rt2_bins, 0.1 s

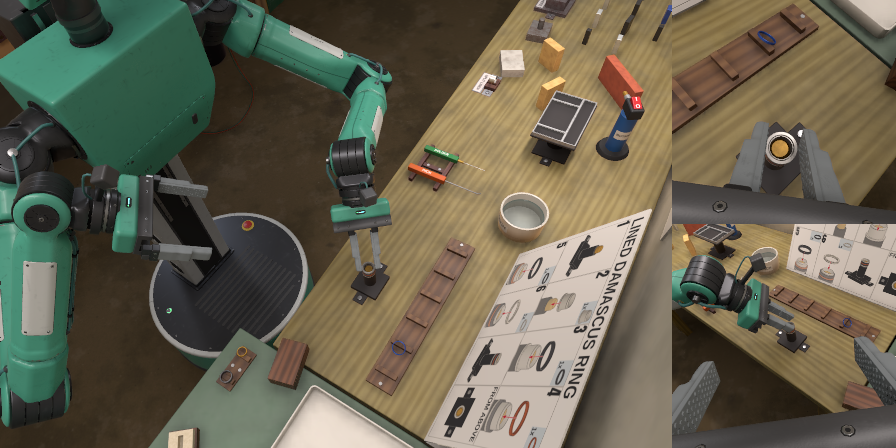R 463 -165 333, 58 62 -52, 74 -68 1, 110. L 631 21 85, 47 -52 -71, -75 -67 0, 26. Camera 938 -356 939, -40 40 -82, 81 58 -11

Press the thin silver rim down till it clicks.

0 128 128 128 128 128 128 0 128 129 128 128 128 128 196
